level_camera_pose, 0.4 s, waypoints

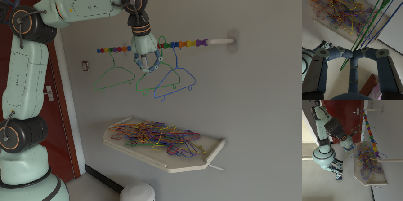R -14 82 700, 8 90 42, 79 19 -58, 0, tips 0 -8 132, 6 6 133, -4 6 133. Base. Camera 490, -2 27 96, 100 7 0
R496521425508590542579519442000t500500500i500500500m500500500 B500500500

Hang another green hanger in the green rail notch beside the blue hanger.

R503521433508590542579520442012t500516486i480487478m520485477 B500499500
